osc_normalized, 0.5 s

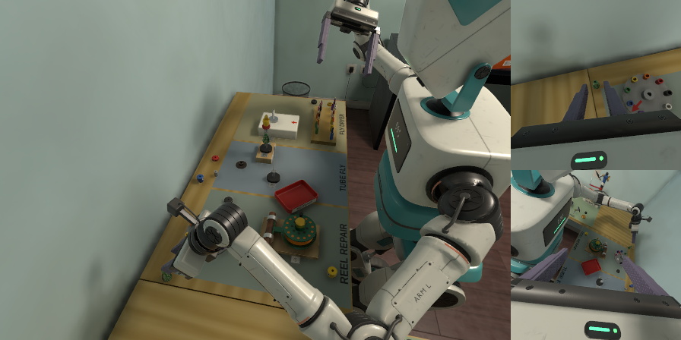R 294 -151 395, 5 78 -62, 95 16 28, 128. L 643 349 108, 60 -7 -80, -9 -100 2, 37. Base. Camera 369 649 729, 16 -71 -69, -98 -20 -2

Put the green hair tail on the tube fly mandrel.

[0.000, 0.000, 0.000, 0.000, 0.000, 0.000, -1.00, 0.184, -0.012, -0.212, 0.018, 0.011, 0.099, 0.42, 0.000, 0.000, 0.000]
